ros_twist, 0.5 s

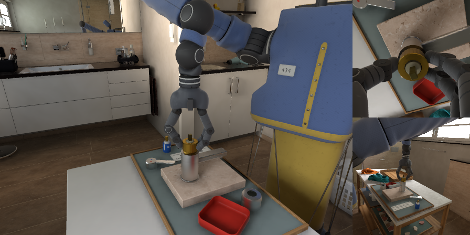R 607 -156 912, -1 0 -100, -71 71 0, 38, tips 0 -29 176, 15 31 178, -15 31 178. Camera 1077 258 1231, -66 -66 -35, -70 71 -1

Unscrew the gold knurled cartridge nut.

twist: {linear: {x: 0.001, y: 0.004, z: 0.001}, angular: {x: 0.02, y: 0.00, z: 1.77}}
gripper: {position: 0.023}
thumb: {thumb_x: 0.000, thumb_y: 0.000, thumb_z: 0.000}
index: {index_x: 0.000, index_y: 0.000, index_z: 0.000}
middle: {middle_x: 0.000, middle_y: 0.000, middle_z: 0.000}
